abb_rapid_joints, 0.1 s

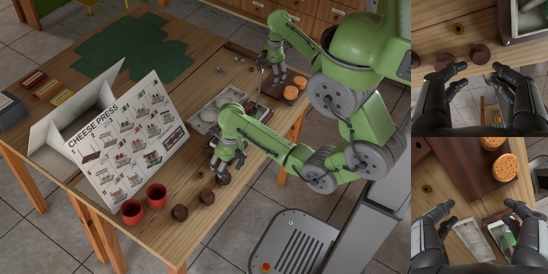R joints 19 -14 43 71 44 -125 -126, 438 -325 111, 0 0 -100, -87 49 0, 89, tips 19 -52 146, 18 53 146, -18 52 146, -18 -53 146. L joints -9 -43 60 76 143 113 -137, 354 155 87, 0 0 -100, -32 -95 0, 44, tips 19 30 147, 18 -30 147, -18 -30 147, -18 30 147. Torso joints 829. Base. Camera -14 878 1203, 35 -55 -76, -84 -54 0
T_ROB_R: MoveAbsJ [19.5,-14.3,43.3,71.4,43.6,-124.8,-126.3], vmax, fine, tool0;
T_ROB_R: g_MoveTo 89.2;
T_ROB_R: Set_thumb [18.7,-52.4,146.4];
T_ROB_R: Set_index [18.4,52.8,146.2];
T_ROB_R: Set_middle [-18.4,52.5,146.4];
T_ROB_R: Set_ring [-18.4,-52.7,146.3];
T_ROB_L: MoveAbsJ [-9.0,-42.8,59.6,75.7,142.8,112.9,-136.6], vmax, fine, tool0;
T_ROB_L: g_MoveTo 44.4;
T_ROB_L: Set_thumb [18.9,30.3,147.1];
T_ROB_L: Set_index [18.4,-30.1,146.7];
T_ROB_L: Set_middle [-18.4,-30.4,146.5];
T_ROB_L: Set_ring [-18.4,30.0,146.6];
Set_torso [829.2];
Set_base [0.0,0.0,0.0];

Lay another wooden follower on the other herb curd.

T_ROB_R: Set_thumb [18.7,-51.9,146.4];
T_ROB_R: Set_index [18.4,53.2,146.2];
T_ROB_R: Set_middle [-18.4,52.8,146.3];
T_ROB_R: Set_ring [-18.4,-53.3,146.2];
T_ROB_L: MoveAbsJ [-8.9,-42.3,59.0,75.4,143.2,112.2,-136.4], vmax, fine, tool0;
T_ROB_L: Set_thumb [18.9,30.2,147.1];
T_ROB_L: Set_index [18.4,-29.9,146.7];
T_ROB_L: Set_middle [-18.4,-30.0,146.1];
T_ROB_L: Set_ring [-18.4,30.0,146.8];
Set_base [-0.1,0.1,0.0];
